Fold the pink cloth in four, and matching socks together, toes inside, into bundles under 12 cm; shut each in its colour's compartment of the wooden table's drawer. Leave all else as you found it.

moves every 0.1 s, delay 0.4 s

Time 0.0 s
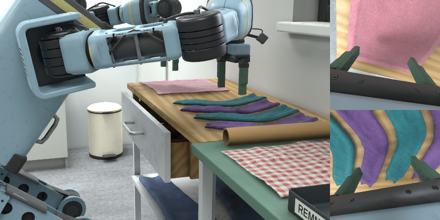C513 R549565564500600500535500406110e522522494 L505564676500600500537500407110e437519710

hold
R500496500e501507501 L500496500e502508500
R499488500e502515504 L500489500e505517500
R500481500e502517508 L500482499e507518497
R500478500500500499500e501512510 L500478500e507514494
R500479500e499508511 L500478500e507510492
R500484500500500500500e498506511 L500484500500500500500e506508492
R501492501500500501500e499504508 L500492500e505508493
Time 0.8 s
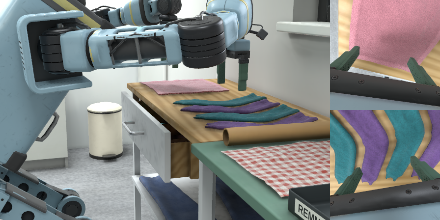C513 R549561564500600500535500406110e522525495 L505560676500600500537500407110e438523710

L500499501e504506496
R500501500
hold
L500499499
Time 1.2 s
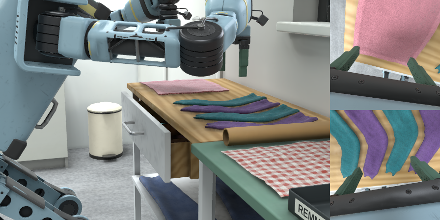C513 R549552564501600501535500406110e522529499 L505552676500600500537500407110e441527707

hold
R497499500500496500500e500496497 L501499498500504500500e499494501
R492497499500488500500e499488492 L503497495500512499500e499486502
R486495498500479500500e498481487 L504495492499521499500e498480502
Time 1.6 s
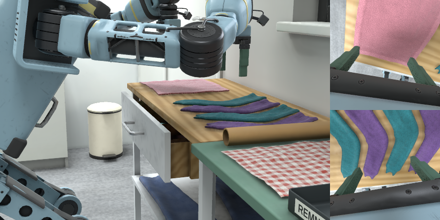C513 R549553564500600500535500406110e522530500 L505552676500600500537500407110e442529706

R481493498501472500500e496476484 L505493489499528498500e499476501
R479492498501468500500e495474483 L506493489499532498500e500473499
R478492498501466499500e494476485 L506493488499534498500e500475499
R478492498501466500500e495482489 L507493487499534497500e503486497
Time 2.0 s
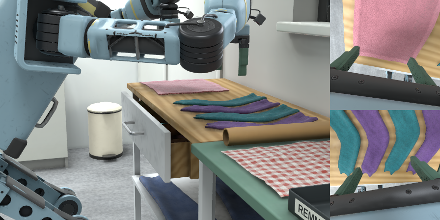C513 R546552564500600500547500412110e522527498 L506551675501600500525500403110e442526706

R478492498501467500500e495484489 L507492487499533497500e508494494
R478492498501467500500e496490491 L507492487499534498500e508498494
R478492498501466500500e497496494 L506493487499534498500e508498494
R478492498501466500500 L506493488499533498500
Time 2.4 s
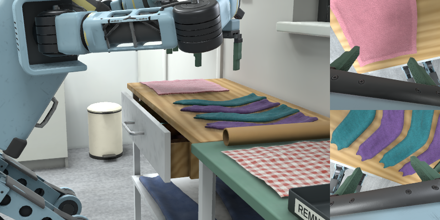C513 R537549563501600502583500445110e520517492 L508548669503600497476498403110e442515706

R478492498501467500500 L506493488499533498500
R481494498501471500500 L505495489499530498500
R485495499501477500500 L504495491499523498500
R491497499500485500500 L503497494499515499500
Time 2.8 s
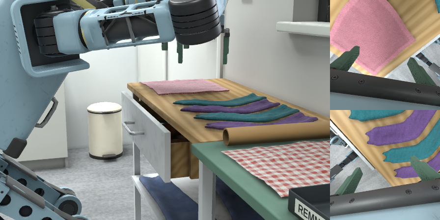C513 R527545563500600504600501494110e518512488 L511545664504600494431498428110e445514703

R496498500
hold
R500500500
hold
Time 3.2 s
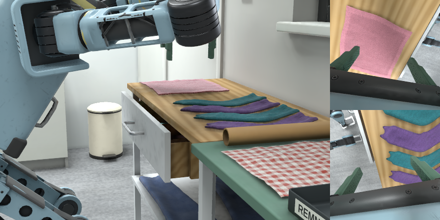C513 R519542562499600505594500533110e518512487 L513542659504599491408500461110e449514701

B500501500
B501504499
B502508498
B504513497
B505518497
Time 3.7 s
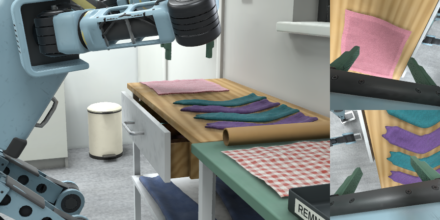C513 R519542562498600504593500536110e518512487 L514542659503599490407500464110e449514700

L500500501 B506522496
B507525495
B508528494
B508530493
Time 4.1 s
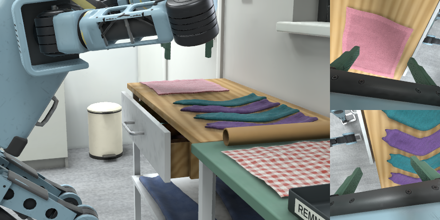C513 R518542565498600505594500535110e517512490 L514542662503599490407500464110e450514703

B509533493
B509535493
B510536493
B510536492
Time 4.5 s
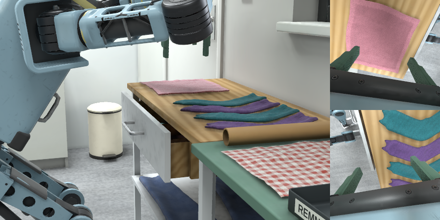C513 R517542575498600505594500534110e515512500 L514542673503599490406500466110e450514714

B510536492
B510536492
B510536493
B509534493
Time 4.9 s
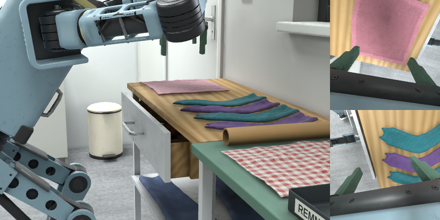C513 R516542589498600504595500531110e511512513 L515542686503599490405500468110e452514728

B509532493
B508530494
B507526495
B506523495
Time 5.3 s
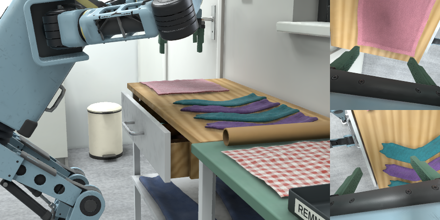C513 R515542603499600504596500529110e508512527 L516542700503599490405500470110e454514744

B506520496
B505516497
B503511497
B501507498
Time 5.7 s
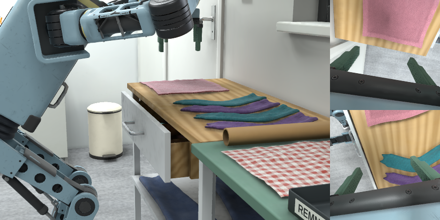C513 R514542614499600504596500527110e506512538 L517542711503599490404500472110e456514756

hold
hold
hold
hold
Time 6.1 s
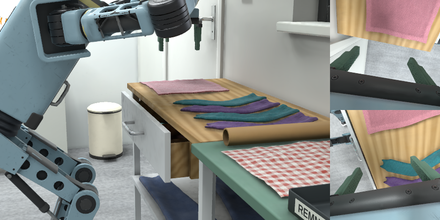C513 R514542620499600504596500526110e505512545 L518542717502599490404499473110e457514763

hold
R509506509500500500493e503494506 L507510497501500500488
R519513517499499500480e507493515 L515521493502499501468
R528518525 L523531490503498501500
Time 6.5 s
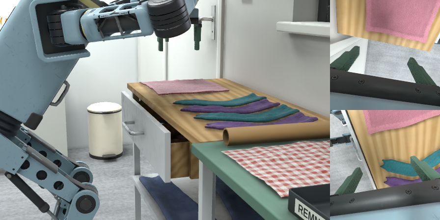C513 R513542619499600505596500526110e505512545 L518542716502599490404500473110e457514764

R533522531499499499488 L527537488504498501464
R536524533499499499500 L529540486504498501500
R536524534500498499487 L528539487504498501481
R536524534500498499500e510507538 L523531489504499500500
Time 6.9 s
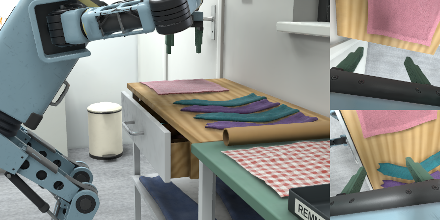C513 R519546625499600504596500527090e506511548 L522548715502600492404499472086e460515762

R536524534499499499487 L517522492503499500500
R536523534499499499500 L509512496
R535524533499499499494
R529520527
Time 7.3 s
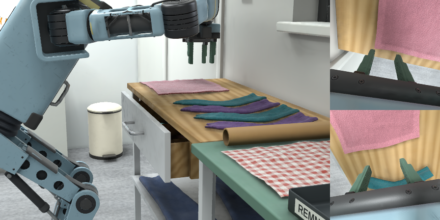C513 R535557639499600502596501529065e512515564 L534565709499600498405499469046e469522750

R521514520500499498500
R511507510
R503502503
hold
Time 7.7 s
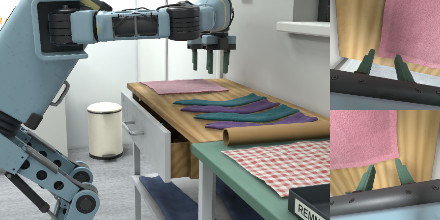C513 R550567653499600500595501531046e515519583 L538570708499600500405500468046e472524745

hold
R500509500 L500509501
R500518500 L501519501
R499523500e500509499 L501524501e499509501
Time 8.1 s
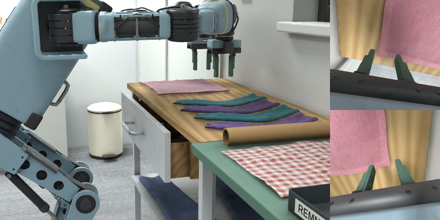C513 R554570657500600500595500531046e515520591 L538570707500600500405500468046e472524745

R499523500e500508499 L501523501e499508500
R499519500 L501519501e499508500
R500514500 L500514500
R500507500 L500507500
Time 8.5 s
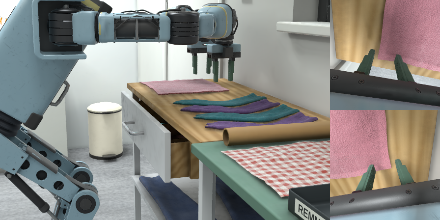C513 R554575657500600500595500531046e515523591 L538575708500600500405500468046e471526745

L500506500
hold
hold
R501504499500500500460 L500505501500500500460
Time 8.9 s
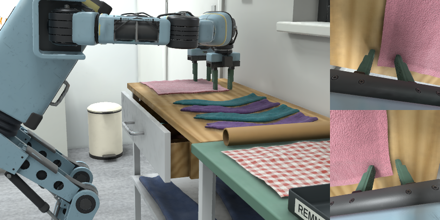C513 R554581657501600500595499531046e515526591 L538581708500600500405500468045e471529745

R501503499500500500460 L500504501500500500460
R501503499500500500460 L501503501500500499462
R501503500500500500490
R501503500500500500491
R501503500500500500490 L500504501
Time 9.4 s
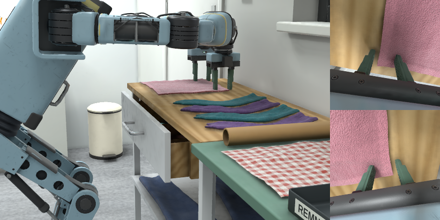C513 R554581657500600500595500531046e515526591 L538581708499600500405499469038e471529745

R501503500500500500493
R499502500500500500494 L499502500
R495496498 L494496498
R489488496 L489489496
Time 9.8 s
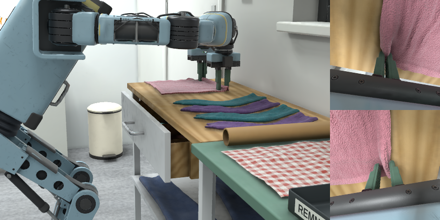C513 R554581657500600500595500531014e515526591 L538581708500600499405500469004e471529745

R486483495 L486484496
R487484495 L487484496
R493491497 L492490498
hold
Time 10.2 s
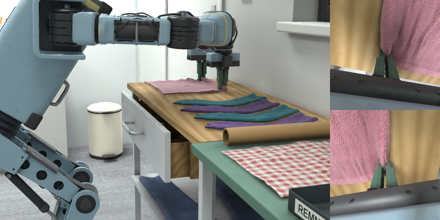C513 R553581656500600500595500532006e515526590 L537580708500600500405500469004e471529746

hold
hold
R490491497500500498500 L491491497501500498500
R480482494501500496500 L480482494502500496500
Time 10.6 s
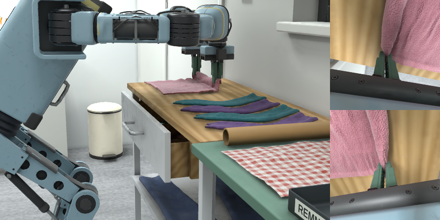C513 R548575655500600501595500531006e515523585 L532574706500600500405500469004e469527749

R470478490502499493500e499486474 L469478491503499493500
R463480488503499491500 L462480489503499491500e485489521
R459488487504500489500 L458487488503500489500e484491520
R458497487504500488500 L457496488504500488500
